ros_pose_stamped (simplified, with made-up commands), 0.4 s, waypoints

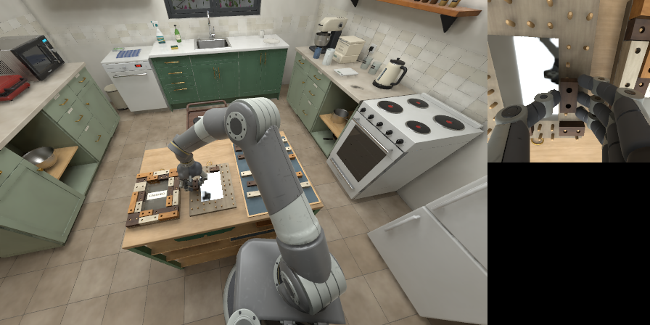R 464 440 66, -1 4 -100, -24 97 4, 24, tips 0 -24 176, 30 23 178, 0 23 178, -30 23 178. Base. Camera 16 160 814, 63 3 -78, 4 -100 0
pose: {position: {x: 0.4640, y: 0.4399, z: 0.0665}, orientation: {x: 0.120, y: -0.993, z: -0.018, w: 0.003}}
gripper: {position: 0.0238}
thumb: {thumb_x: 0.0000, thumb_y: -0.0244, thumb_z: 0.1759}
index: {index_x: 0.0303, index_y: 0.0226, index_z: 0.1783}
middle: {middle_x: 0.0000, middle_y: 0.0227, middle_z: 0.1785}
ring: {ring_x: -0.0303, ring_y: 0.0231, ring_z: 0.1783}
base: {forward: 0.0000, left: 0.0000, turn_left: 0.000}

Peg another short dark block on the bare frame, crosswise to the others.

pose: {position: {x: 0.4617, y: 0.4361, z: 0.0614}, orientation: {x: 0.119, y: -0.993, z: -0.027, w: -0.002}}
gripper: {position: 0.0090}
thumb: {thumb_x: 0.0000, thumb_y: -0.0157, thumb_z: 0.1725}
index: {index_x: 0.0303, index_y: 0.0178, index_z: 0.1770}
middle: {middle_x: 0.0000, middle_y: 0.0170, middle_z: 0.1767}
ring: {ring_x: -0.0303, ring_y: 0.0193, ring_z: 0.1769}
